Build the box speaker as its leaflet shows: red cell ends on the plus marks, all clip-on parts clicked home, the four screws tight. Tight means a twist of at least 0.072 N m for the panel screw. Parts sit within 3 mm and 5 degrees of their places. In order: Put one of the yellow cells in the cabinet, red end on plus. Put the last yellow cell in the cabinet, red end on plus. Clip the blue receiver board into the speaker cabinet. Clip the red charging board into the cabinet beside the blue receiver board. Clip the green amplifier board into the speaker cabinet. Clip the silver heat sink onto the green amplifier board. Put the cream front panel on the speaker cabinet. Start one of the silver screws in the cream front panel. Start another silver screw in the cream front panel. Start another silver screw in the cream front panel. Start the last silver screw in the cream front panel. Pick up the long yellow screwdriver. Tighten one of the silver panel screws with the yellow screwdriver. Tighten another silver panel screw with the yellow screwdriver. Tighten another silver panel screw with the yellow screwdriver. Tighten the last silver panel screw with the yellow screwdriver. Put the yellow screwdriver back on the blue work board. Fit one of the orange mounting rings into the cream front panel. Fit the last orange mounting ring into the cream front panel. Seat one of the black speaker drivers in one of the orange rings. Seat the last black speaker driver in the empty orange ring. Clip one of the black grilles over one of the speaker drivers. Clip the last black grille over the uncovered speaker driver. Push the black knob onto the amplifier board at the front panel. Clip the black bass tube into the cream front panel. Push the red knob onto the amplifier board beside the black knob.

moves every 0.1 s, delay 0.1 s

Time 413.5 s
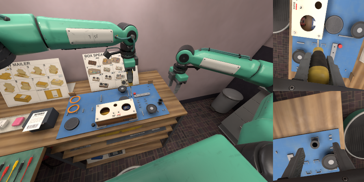C545 R557604355500600500525500403055e638554310 L492581351501600500479500598029e417516295

hold
hold
hold
hold
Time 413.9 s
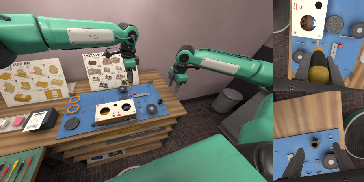C545 R557604355500600500525500403055e638554309 L492581351500600500479500598029e417516295

R498499498
hold
hold
hold
L497507499500502500500
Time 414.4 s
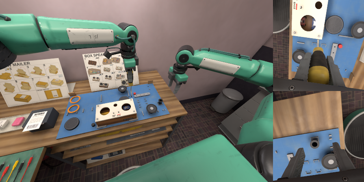C545 R557604354500600500525500403055e638554310 L492581351501600500479500598029e417516295

L495515499500503500500
L496518499500502501500
R499498499 L499516499501505502500
L501510499501523501500
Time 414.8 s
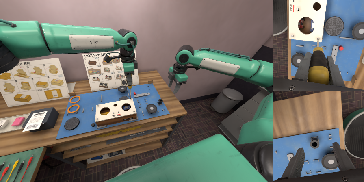C545 R557604354500600500525500403055e638554310 L491587351500600500482500598029e416518296

L500504498500542500500
L499503499500552500500
L499503499499554500500
L499503499499554500500
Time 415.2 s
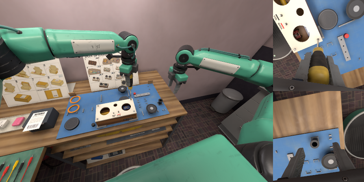C545 R557604355500600500525500403055e638554310 L491588351499600502551499586029e415524298

L499503498499554500500
L499503498500554500500
L499504498499554500500e498513503
L499504498499555500500
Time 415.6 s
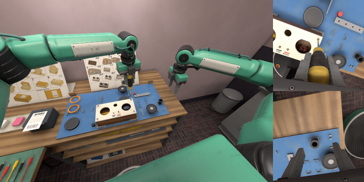C545 R557604355500600500525500403055e638554310 L491588352500600502597499524029e413529299

L499504498499555501500
L498504498499555501500
L498504498499555500500
L497504498499555500500
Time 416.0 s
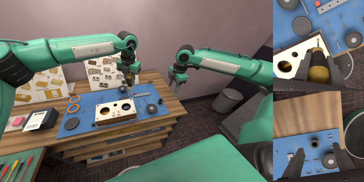C545 R557603355500600500525500403055e638554310 L491588351501600502584500446029e412534301

L498504498500554501500
L498504498500554501500
L498504498500555501500
L498504499500555501500
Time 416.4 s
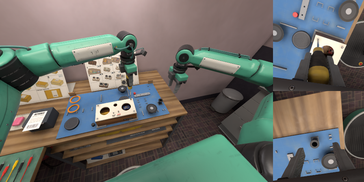C545 R557603355500600500525500403055e638554310 L491588351502600501520500402029e411538302

L498504499500555501500
L498504499500554501500
L498504499500550501500e503505502
L498504499500532501500
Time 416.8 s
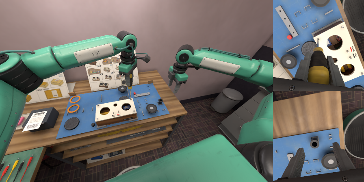C545 R557604355500600500525500403055e638554310 L492588351502600499452500412029e412541302

hold
hold
hold
L498496498501502501500
L499490498501500501500
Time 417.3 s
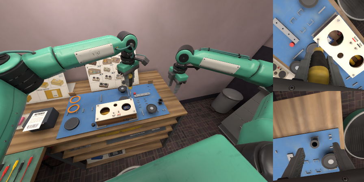C545 R557604355500600500525500403055e638554310 L492588351501600499436500423029e412541302

L499489499500479500500
L499494499499456499500
L498498499500445499500
L499499499500443500500
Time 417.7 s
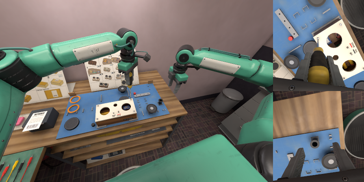C545 R557604354500600500525500403055e638554310 L491585351501600499462500408029e412539302

L499499499500443500500
L500499499500444500500
L499499499500444500500
L499499498500444500500
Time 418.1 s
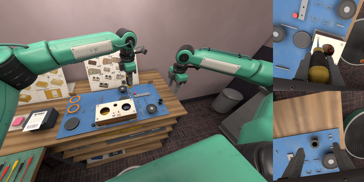C545 R557604354500600500525500403055e638554310 L491585351502600501544500410029e412535301

L499499498501444500500e504488498
L499499499501443500500
L500499499500443500500
L499499499500443500500
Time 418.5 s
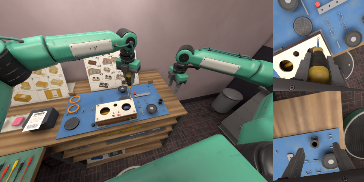C545 R557604354500600500525500403055e638554310 L491585351501600503599500483029e412529299

L499499499500444500500
L499499498500443500500e508486497
L499499498500443500500
L499499498500447500500
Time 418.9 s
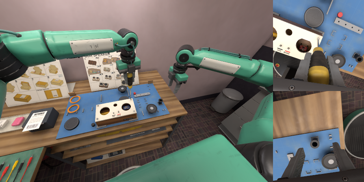C545 R557604354500600500525500403055e638554310 L491585351499600502579499562029e415523297

L499505498500467500500
L499510499500491500500
L499508499499520500500
L499504499499543500500
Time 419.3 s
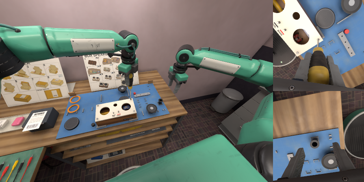C545 R557603355500600500525500403055e638554310 L491587351499600502549499587029e415522297

L499504499500554500500
L499504498500556500500
L498504498500556500500
L498504499500557500500
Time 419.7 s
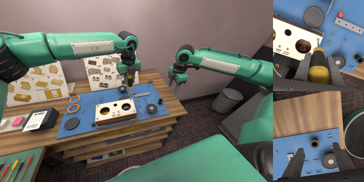C545 R557604355500600500525500403055e638554310 L491588351500600503594499535029e414527299

L498504499499556500500
L499504499499555501500
L499504498500556501500e501511504
L499504498500557501500e501510503
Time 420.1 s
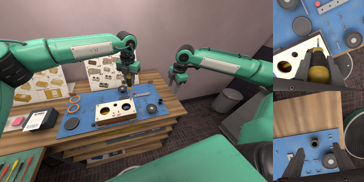C545 R557604355500600500525500403055e638554310 L491588351502600502584500446029e412533300

L498504498500556500500
L498504498500556501500
L498504498500556501500
L498504499500556501500
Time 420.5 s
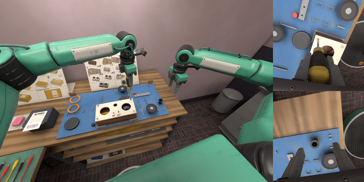C545 R557604355500600500525500403055e638554310 L492588351502600501517501402029e411538301

L498504499499556501500
L498504499500556501500
L498504498500556501500
L498504499500556500500
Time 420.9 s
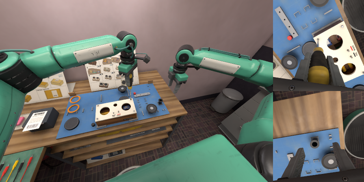C545 R557604355500600500525500403055e638554310 L491588351502600499440500420029e412541302

L498504499500556500500
L498504499500556501500
L498504499500557501500
L498504499500556500500
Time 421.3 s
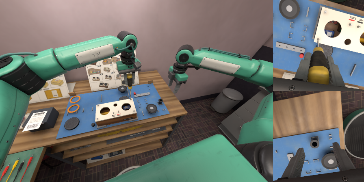C545 R557604355500600500525500403055e638554310 L491588351500600499401500489029e413544303

L498504499500556500500
L499504499500552500500
L499504499500534501500
hold
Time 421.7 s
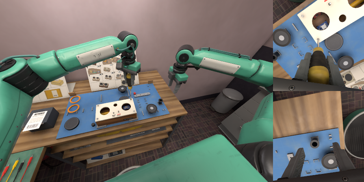C545 R557604355500600500525500403055e638554310 L491588351499600499420499560029e413545303

hold
hold
L499496499500502500500
L499490499500500500500
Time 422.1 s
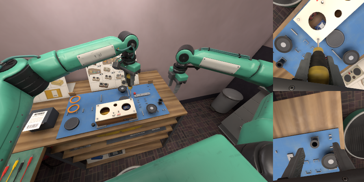C545 R557604355500600500525500403055e638554310 L491588351498600499424499565029e413545303

L499490499500480500500e502491499
L499495498500458500500
L499498498500446500500
L500499498500444500500
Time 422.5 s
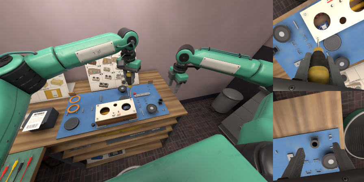C545 R557603354500600500525500403055e638554310 L491585351499600499404499529029e413542303

L500499499500445500500
L499499499500445500500
L499499498500445500500
L499499498501445500500
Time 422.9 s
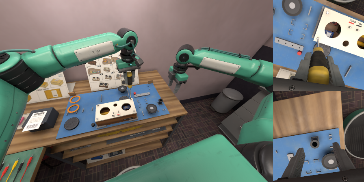C545 R557603354500600500525500403055e638554310 L491585351500600498414499450029e413540302

L499499499501445500500
L500499499500445500500
L500499499500444500500e501490498
L499499499500444500500
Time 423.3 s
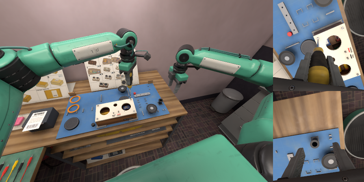C545 R557604354500600500525500403055e638554310 L491586351501600499488500401029e412537301

L499498499501444500500
L499499498500444500500
L500499499500445500500
L499499499500445500500
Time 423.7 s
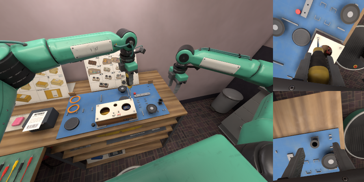C545 R557604354500600500525500403055e638554310 L491586351501600501565500424029e412533300

L499499499500445500500
L499499498500445500500
L499499498500444500500e506486497
L500499499501445500500
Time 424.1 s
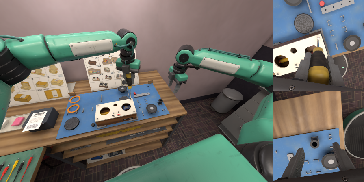C545 R557604354500600500525500403055e638554310 L491586351501600502600499496029e413527299

L499499499500445501500
L499499498500445500500
L499499498500445500500
L499500498500448500500
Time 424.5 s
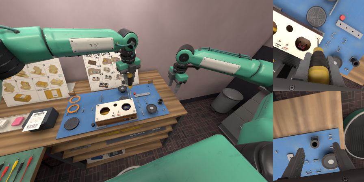C545 R557603355500600500525500403055e638554310 L491586351499600502571499570029e415522297

L499505499500467500500
L499510499500492500500
L499508499500521500500
L499505499500543500500
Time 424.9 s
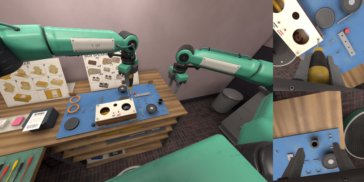C545 R557603355500600500525500403055e638554310 L491588351499600502559499581029e416522298

L499505499499554500500
L499504499499556500500
L499504498500556500500
L499505498500556500500
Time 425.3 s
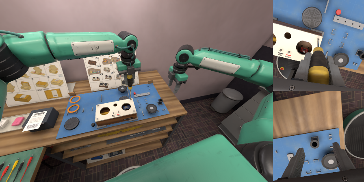C545 R557604355500600500525500403055e638554310 L491588351500600502599500515029e413527299

L499505498500557500500
L498505499499556500500e499513504
L498505499499556500500
L498505498500556501500
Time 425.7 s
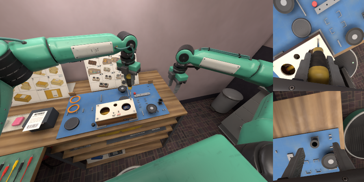C545 R557604355500600500525500403055e638554310 L491588352502600501578500438029e412532300

L499505498500556501500
L498505498500556501500
L498505499499556501500
L498505499500556501500
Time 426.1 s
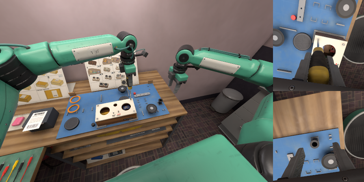C545 R557604355500600500525500403055e638554310 L492588351502600500508500400029e412537301

L498505499500556501500
L498505499500557500500
L498505499500556500500
L498505499500556500500
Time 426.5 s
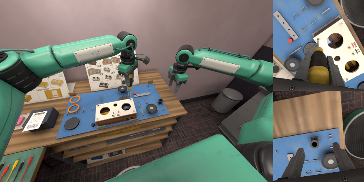C545 R557604355500600500525500403055e638554310 L491588351501600499440500420029e412540302

L498505499500556500500
L498505499500556500500e502507502
L498505499500556500500e501505501
L498505499500556500500
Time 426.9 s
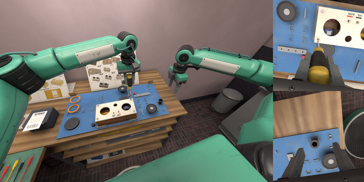C545 R557604355500600500525500403055e638554310 L491588351500600499400500499029e412542303

L499505499500556500500
L499505499500552500500
L499505499500533500500
L499505499500513500500
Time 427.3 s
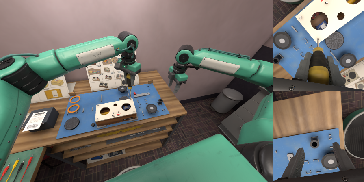C545 R557604355500600500525500403055e638554310 L491588351499600499420500560029e413544303

hold
L499505499500501500500
L499504499
L499497499500502500500
L499490499500500500500
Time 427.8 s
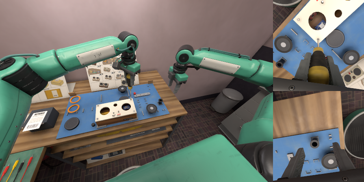C545 R557604355500600500525500403055e638554310 L491588351499600499423499564029e413544303

L499489499500480500500
L499494498500458500500
L499498498500447500500
L499499499500444500500
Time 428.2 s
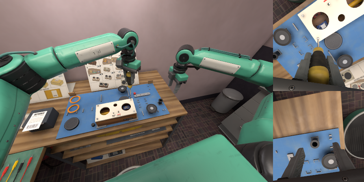C545 R557603354500600500525500403055e638554310 L491586351499600499404499529029e413542303

L499499499500445500500
L500499498500444500500
L500499498500445500500
L499499499500445500500e500491498
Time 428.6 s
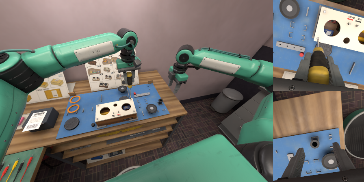C545 R557604354500600500525500403055e638554310 L491586351500600498414499449029e413539302

L499499499501445500500
L499499499501444500500
L500499499500445500500
L499499499500445500500
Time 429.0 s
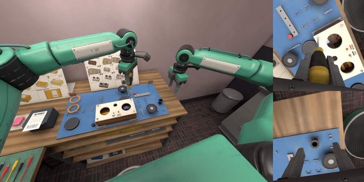C545 R557604354500600500525500403055e638554310 L491586351501600500478500402029e412535301

L499499498500445500500
L499499498500444500500
L500499499500444500500
L500499499500445500500
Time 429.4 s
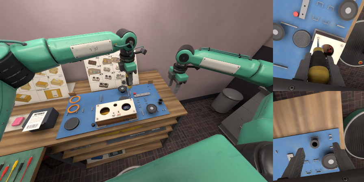C545 R557604354500600500525500403055e638554310 L491586351501600501557500418029e412532300

L499499499500445500500e504487497
L499499498500444500500
L499498498500444500500
L499499498500444501500
